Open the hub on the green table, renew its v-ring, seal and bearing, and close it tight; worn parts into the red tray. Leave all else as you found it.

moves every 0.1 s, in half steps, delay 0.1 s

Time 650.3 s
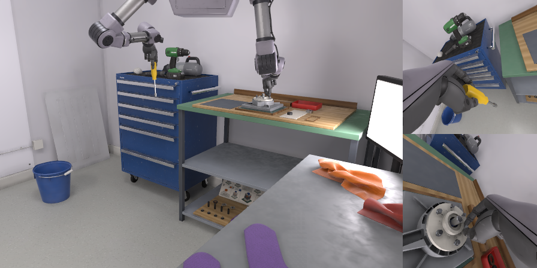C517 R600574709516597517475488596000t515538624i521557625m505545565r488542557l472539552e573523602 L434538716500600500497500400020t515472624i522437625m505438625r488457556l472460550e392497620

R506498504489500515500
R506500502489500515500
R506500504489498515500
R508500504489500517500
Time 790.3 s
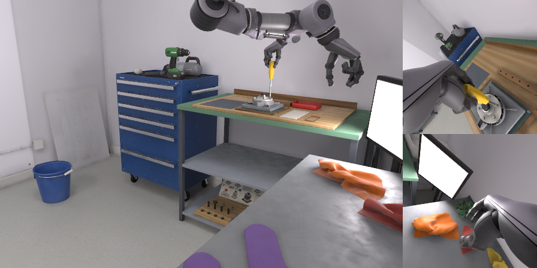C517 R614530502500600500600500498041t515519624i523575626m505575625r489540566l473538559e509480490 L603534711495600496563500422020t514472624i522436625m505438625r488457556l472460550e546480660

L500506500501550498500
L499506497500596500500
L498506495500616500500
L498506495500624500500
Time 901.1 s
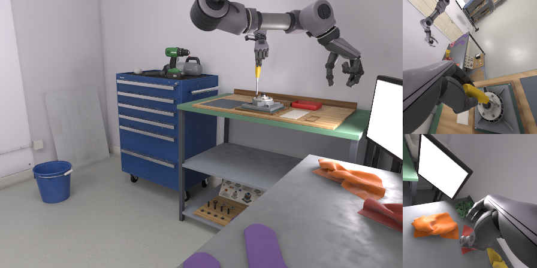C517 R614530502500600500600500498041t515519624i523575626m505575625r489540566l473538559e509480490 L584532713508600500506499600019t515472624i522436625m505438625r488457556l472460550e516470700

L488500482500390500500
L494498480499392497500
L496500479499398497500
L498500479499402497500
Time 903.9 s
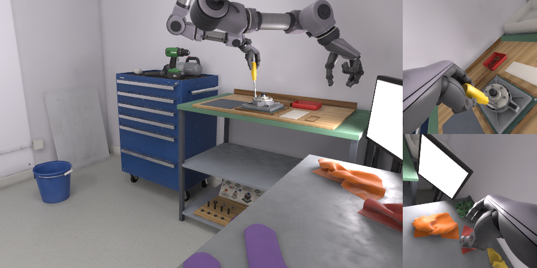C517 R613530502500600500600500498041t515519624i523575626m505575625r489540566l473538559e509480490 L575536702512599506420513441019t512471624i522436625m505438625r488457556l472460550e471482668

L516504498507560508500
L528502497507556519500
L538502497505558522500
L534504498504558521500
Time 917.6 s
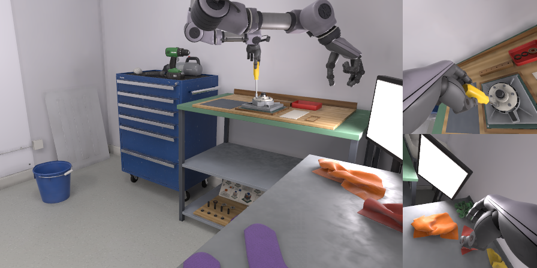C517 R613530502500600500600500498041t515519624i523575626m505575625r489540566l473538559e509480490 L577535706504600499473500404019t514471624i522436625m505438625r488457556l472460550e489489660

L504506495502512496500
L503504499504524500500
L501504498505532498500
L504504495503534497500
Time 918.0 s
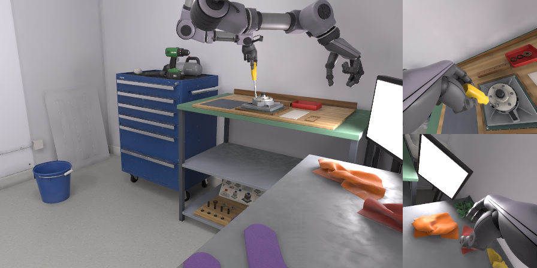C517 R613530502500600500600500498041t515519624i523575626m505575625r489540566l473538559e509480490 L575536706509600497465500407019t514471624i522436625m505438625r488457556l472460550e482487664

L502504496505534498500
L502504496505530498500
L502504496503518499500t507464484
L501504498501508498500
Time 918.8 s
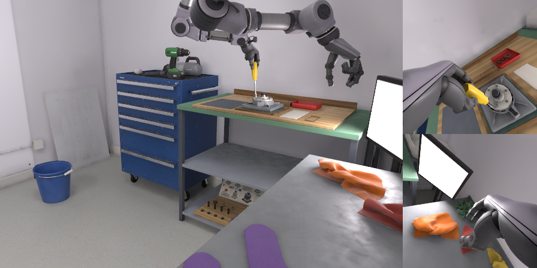C517 R613530502500600500600500498041t515519624i523575626m505575625r489540566l473538559e509480490 L576536706511599499441505419019t515471624i522436625m505438625r488457556l472460550e476484668

L496506500506540496500
L498504499501516498500
L500504500500504500500
hold
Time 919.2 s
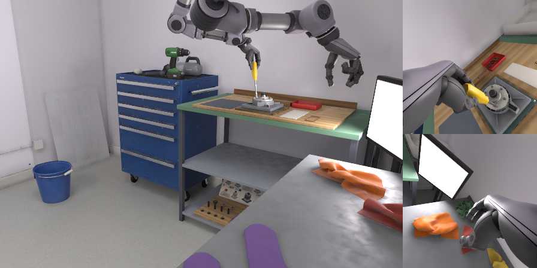C517 R613530502500600500600500498041t515519624i523575626m505575625r489540566l473538559e509480490 L576536705512599499423509437019t515471624i522436625m505439625r488457556l472460550e472479675

L498504499500504500500
L499504497505528498500
L498504499509550495500
L497504501506538496500
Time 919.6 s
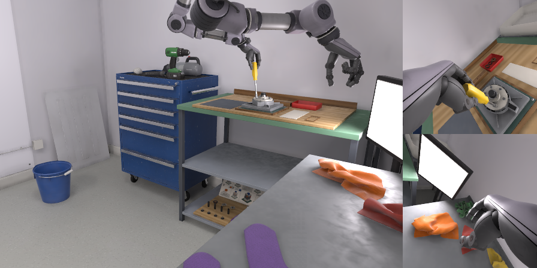C517 R614530502500600500600500498041t515519624i523575626m505575625r489540566l473538559e509480490 L577536705513599500418511444019t515471624i522436625m505439625r488457556l472460550e471478677

L497504501
L501502498500504500500
hold
hold
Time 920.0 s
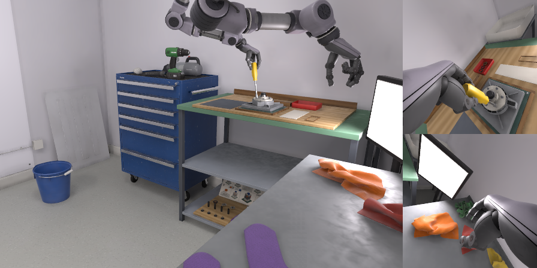C517 R614530502500600500600500498041t515519624i523575626m505575625r489540566l473538559e509480490 L576536705514599500409513460019t515471624i522436625m505439625r488457556l472460550e469474681

hold
hold
L512500497501500507500
L526498492502500514500
L535498485504500520500
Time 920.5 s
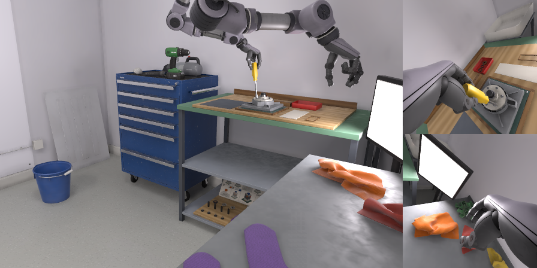C517 R613531502500600500600500498041t515519624i523575626m505575625r489540566l473538559e509480490 L578536705511599501409510460019t515471624i522436625m505439625r488457556l472460550e470475681

L533500484508500521500
L523500488
hold
hold
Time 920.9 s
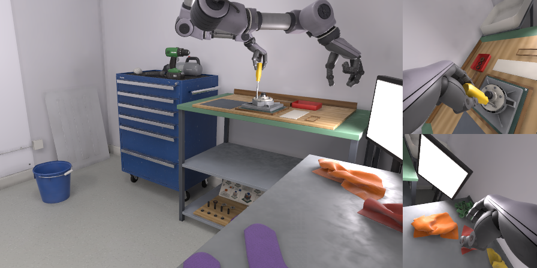C517 R614530502500600500600500498041t515519624i523575626m505575625r489540566l473538559e509480490 L583536702500600505408502460019t515471624i522436625m505439625r488457556l472460550e481483673

L500498500500500500500
hold
hold
L500500500500524500500
L500500500500544500500
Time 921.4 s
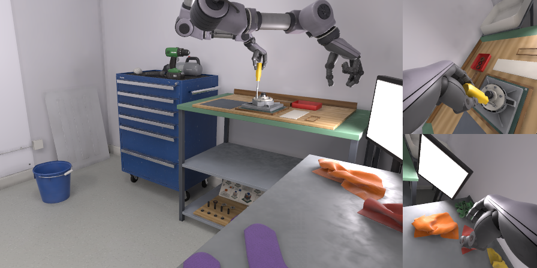C517 R613530502500600500600500498041t515519624i523575626m505575625r489540566l473538559e509480490 L583536702499600505408501460019t515471624i522436625m505439625r488457556l472460550e481483673

L499498502500534500500
hold
hold
hold
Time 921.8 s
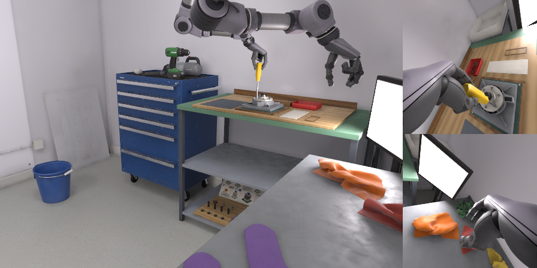C517 R614530502500600500600500498041t515519624i523575626m505575625r489540566l473538559e509480490 L583536702500600505402501480019t515471624i522436625m505439625r488457556l472460550e479480680

L500500500498530499500
L500500500498554499500
L498498504500540500500
Lt504464484
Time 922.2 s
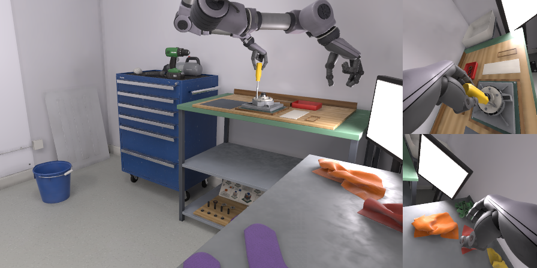C517 R613530502500600500600500498041t515519624i523575626m505575625r489540566l473538559e509480490 L583536702501600505400501499019t516471624i522436625m505439625r488457556l472460550e479476686

hold
hold
L500500500498530499500
L500498500498554499500
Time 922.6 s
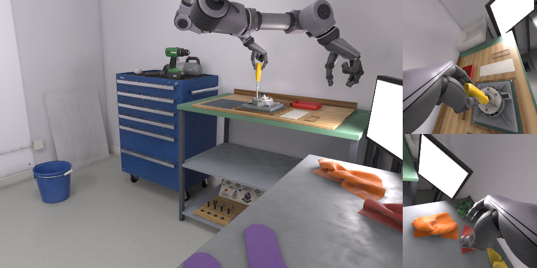C517 R613530502500600500600500498041t515519624i523575626m505575625r489540566l473538559e509480490 L583536703502600505400501506019t517472624i522436625m505439625r488457556l472460550e479475688

L499498502500542500500t502464484m500511495
hold
L501498498498504499500
hold
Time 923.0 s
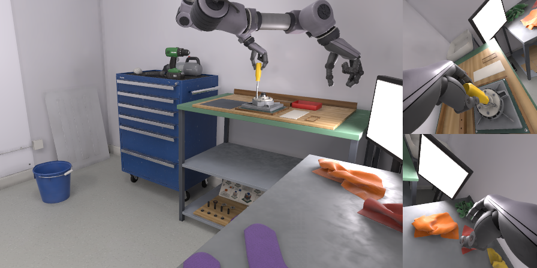C517 R614530502500600500600500498041t515519624i523575626m505575625r489540566l473538559e509480490 L583536702503600504405501531019t518472624i522435625m505440625r488457556l472460550e481471695

Lt499464484m500510496
L501498498500504500500
L500498500499520502500
L500500500499532502500
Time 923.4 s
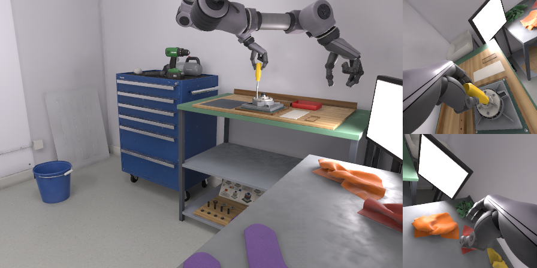C517 R613530502500600500600500498041t515519624i523575626m505575625r489540566l473538559e509480490 L583536703503600504405502532019t517471624i522435625m505440625r488457556l472460550e481470695

L500498500498526499500
hold
hold
hold
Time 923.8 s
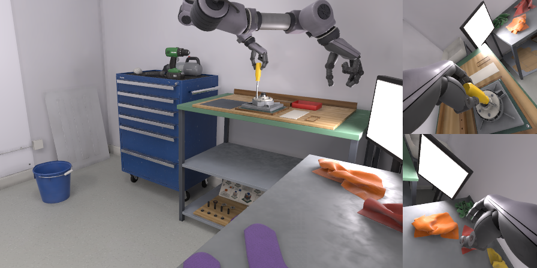C517 R613530502500600500600500498041t515519624i523575626m505575625r489540566l473538559e509480490 L583536703504600503411502546019t518471624i522435625m505440625r488457556l472460550e483468699

L501500498499462502500t498464484
L501500498500430500500
L498498495500446500500
Lt504465485m500512495
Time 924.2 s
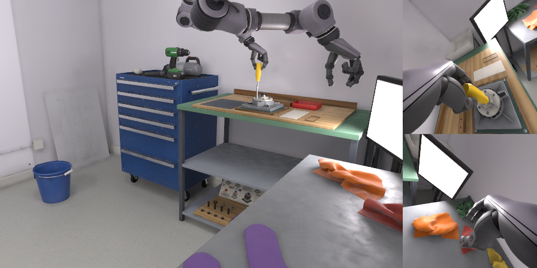C517 R613530502500600500600500498041t515519624i523575626m505575625r489540566l473538559e509480490 L583536703502600504402502522019t512471624i522436625m505438625r488457556l472460550e480472693

Lt507465485m500513494
L500498500500500500500
L500498500500498500500
L500498500500494500500t509465485
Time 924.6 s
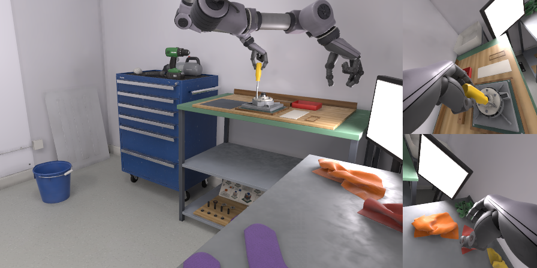C517 R613530502500600500600500498041t515519624i523575626m505575625r489540566l473538559e509480490 L583536702502600504401502513019t510471624i522436625m505438625r488457556l472460550e479473691

L500496500500492500500
L500496500502502501500
L500496500502514501500
L500496500500510500500
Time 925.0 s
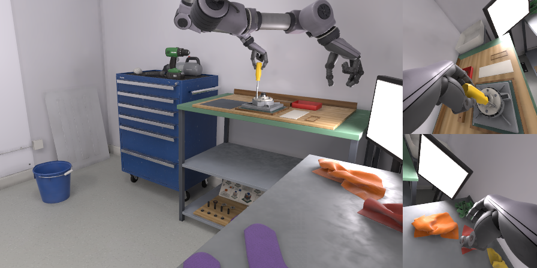C517 R613530502500600500600500498041t515519624i523575626m505575625r489540566l473538559e509480490 L583536702502600504401502511019t511471624i522436625m505438625r488457556l472460550e479473690

L499498502499498502500
L500498500t509465484
L502498501500498500500
hold
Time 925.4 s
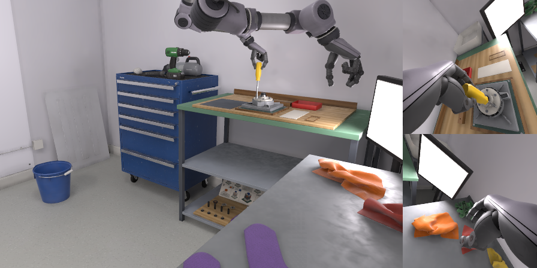C517 R614530502500600500600500498041t515519624i523575626m505575625r489540566l473538559e509480490 L583536702502600504401501513019t512471624i522436625m505438625r488457556l472460550e479473691

hold
L500496500
hold
L500496500
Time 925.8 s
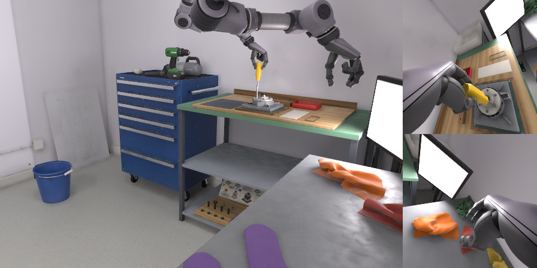C517 R614530502500600500600500498041t515519624i523575626m505575625r489540566l473538559e509480490 L583535702502600504401502513019t513471624i522436625m505439625r488457556l472460550e479473691

hold
hold
hold
L500488500
L499480506500492500500
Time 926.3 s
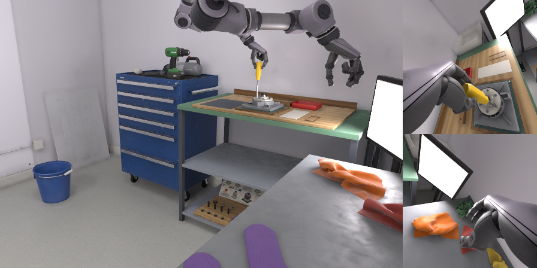C517 R613530502500600500600500498041t515519624i523575626m505575625r489540566l473538559e509480490 L583535702502600504401501513019t513471624i522436625m505439625r488457556l472460550e479473692

L497484536501454498500t508464485i498526489
L500494564501414498500
L522500569501394498500
L552500560503390499500
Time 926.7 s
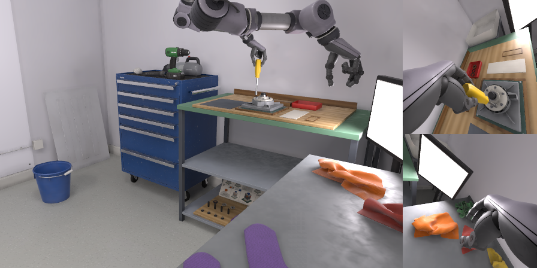C517 R613530502500600500600500498041t515519624i523575626m505575625r489540566l473538559e509480490 L582532710501600505402502481019t515471624i522436625m505439625r488457556l472460550e478473690

L574500535503386499500
L579500505503388499500
L571500468502390501500
L558500449501388503500
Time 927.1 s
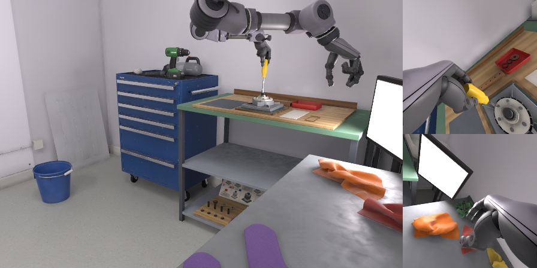C517 R613530502500600500600500498041t515519624i523575626m505575625r489540566l473538559e509480490 L595533718498600504446502416019t515472624i522436625m505440625r488457556l472460550e504488671

L535506461503388503500
L514510484503396503500
L501508498504434502500
L501502498502474501500
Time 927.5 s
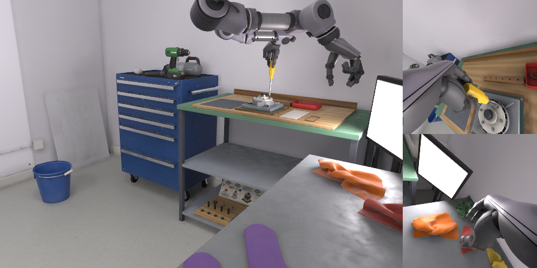C517 R614530502500600500600500498041t515519624i523575626m505575625r489540566l473538559e509480490 L603534711495600501523502403019t515472624i522436625m505440625r488457556l472460550e534487657

L499502497
hold
hold
L463504503495500482500
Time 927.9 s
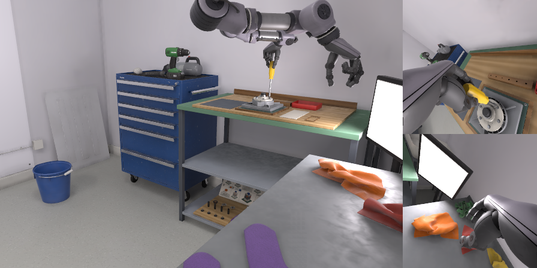C517 R614530502500600500600500498041t515519624i523575626m505575625r489540566l473538559e509480490 L603534711495600502534503406019t515472624i522436625m505440625r488457556l472460550e537485657

L435508504493500466500
L442510502494502473500
L483508499
L504504500501514498500
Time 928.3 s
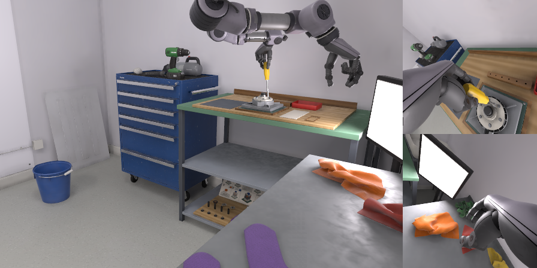C517 R613531502499600500600501498041t515519624i523575626m505575625r489540566l473538559e509480490 L594536711511599498533495406019t515472624i522436625m505440625r488457556l472460550e520490659

L503504499504526500500
L502504496506532501500
L505504498506532501500
L505504498504532500500
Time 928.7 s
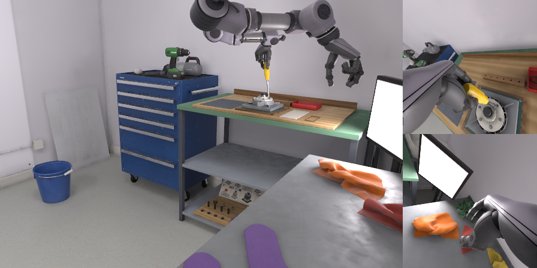C517 R613531502500600500600500498041t515519624i523575626m505575625r489540566l473538559e509480490 L595536711511599499518497402019t516472624i522436625m505440625r488457556l472460550e516490659

L503504497505538498500
L502506496510560498500t505463484m500510496
L499506497513578499500
L496506498510556498500
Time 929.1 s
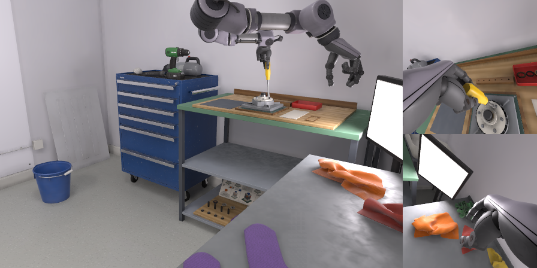C517 R614530502500600500600500498041t515519624i523575626m505575625r489540566l473538559e509480490 L596536711512599501486502401019t516472624i522436625m505440625r488457556l472460550e509491660

hold
hold
hold
L498506499506544501500
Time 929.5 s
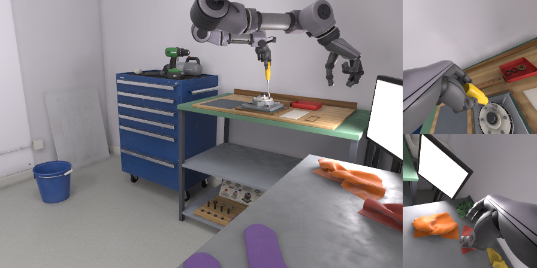C517 R614530502500600500600500498041t515519624i523575626m505575625r489540566l473538559e509480490 L596536711513599502463507407019t515471624i522436625m505439625r488457556l472460550e502490662

L499506497513578499500
L494506499510560498500
hold
L501506498500504500500
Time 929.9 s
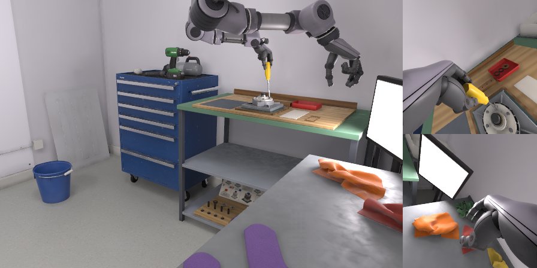C517 R613531503500600500600500498041t515519624i523575626m505575625r489540566l473538559e509480490 L596536711515599503432512427019t514471624i522436625m505439625r488457556l472460550e493488668

hold
hold
L498506499507542499500
L498506499512576497500
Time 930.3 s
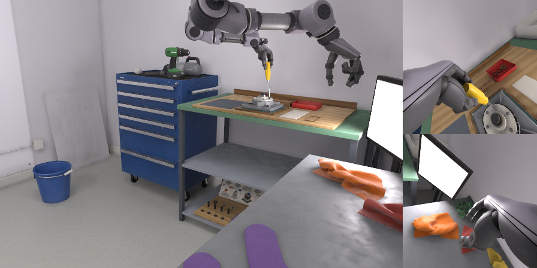C517 R614530502500600500600500498041t515519624i523575626m505575625r489540566l473538559e509480490 L596536711515599503431513429019t514471624i522436625m505439625r488457556l472460550e493488669

L495506502510560498500
L498506499504524500500
hold
L498504499
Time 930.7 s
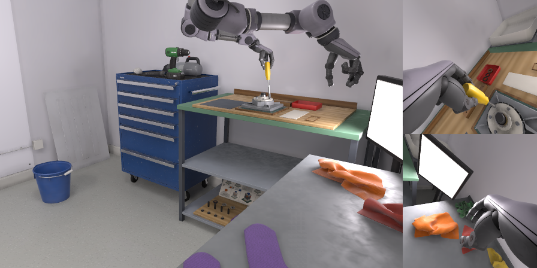C517 R614530502500600500600500498041t515519624i523575626m505575625r489540566l473538559e509480490 L596536711517598504410517460019t514471624i522436625m505439625r488457556l472460550e488483677

L497504501500506500500
L498506499505538498500
L497506501512572499500
L497504503512562499500
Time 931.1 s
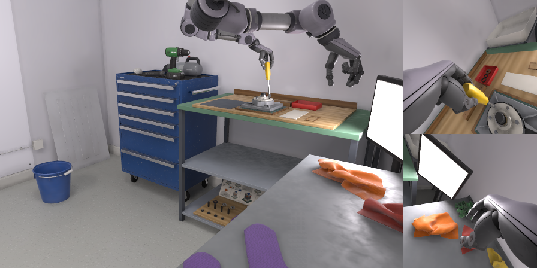C517 R614530502500600500600500498041t515519624i523575626m505575625r489540566l473538559e509480490 L596536710518598503406518470019t514471624i522436625m505439625r488457556l472460550e487482680

hold
hold
hold
L514500502500500511500
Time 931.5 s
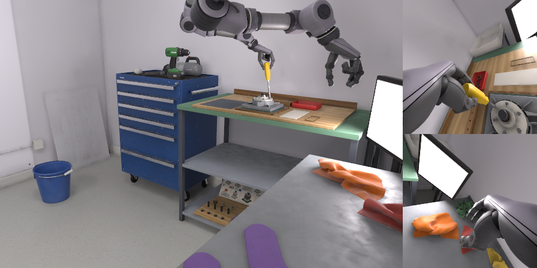C517 R614530502500600500600500498041t515519624i523575626m505575625r489540566l473538559e509480490 L596536710519598503402519497019t514471624i522436625m505439625r488457556l472460550e486478687

L530498501498502519500
L538498497501502522500
L535500496501500522500
L524498495502500514500
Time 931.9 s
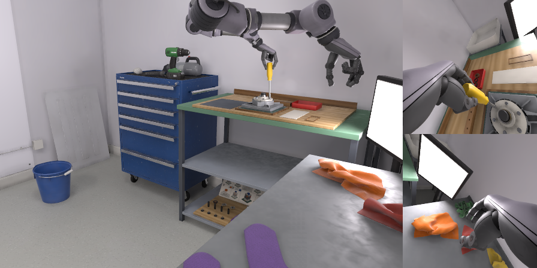C517 R614530502500600500600500498041t515519624i523575626m505575625r489540566l473538559e509480490 L600536711508600503400508498019t514471624i522436625m505439625r488457556l472460550e495480686

hold
hold
hold
L500500500500542500500
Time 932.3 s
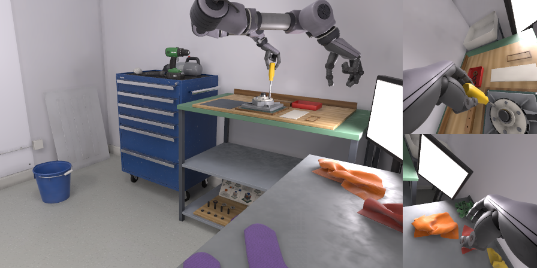C517 R613530502500600500600500498041t515519624i523575626m505575625r489540566l473538559e509480490 L603536710502600504400502498019t514471624i522436625m505439625r488457556l472460550e501482684

L499500502500578500500
L500498504498560499500
L500498500
L499498497498504499500
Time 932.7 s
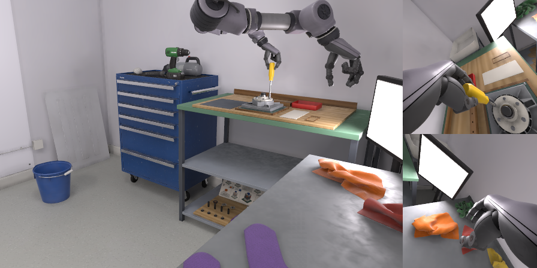C517 R614531503500600500600500498041t515519624i523575626m505575625r489540566l473538559e509480490 L603536710503600504406502533019t515471624i522436625m505439625r488457556l472460550e504478691

hold
L500498500500506500500
L500498500500530500500
L501498503500552500500
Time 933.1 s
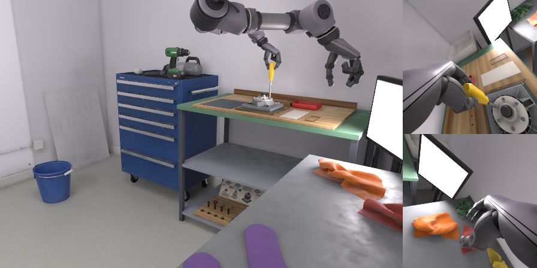C517 R613530502500600500600500498041t515519624i523575626m505575625r489540566l473538559e509480490 L602536710504600503407502536019t515471624i522436625m505439625r488457556l472460550e504477692

L502498501498538499500
L500498500498516499500
hold
hold
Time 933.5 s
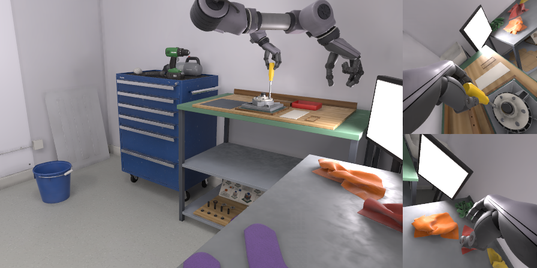C517 R613530502500600500600500498041t515519624i523575626m505575625r489540566l473538559e509480490 L603536710505600502419503558019t517471624i522435626m505440625r488457556l472460550e509475695

L501498498499518502500
L501498498499532502500
L500498500500526500500
Lt501464484
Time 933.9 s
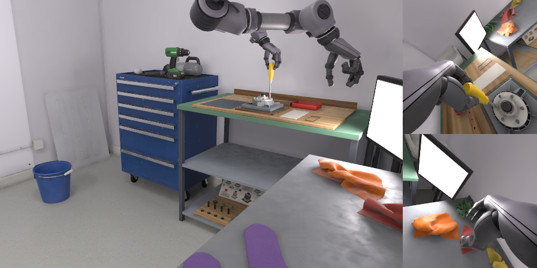C517 R614530502500600500600500498041t515519624i523575626m505575625r489540566l473538559e509480490 L603536710504600501426502567019t518471624i522435626m505440625r488457556l472460550e512475695

hold
hold
L500500500500464500500
L501500498500434500500
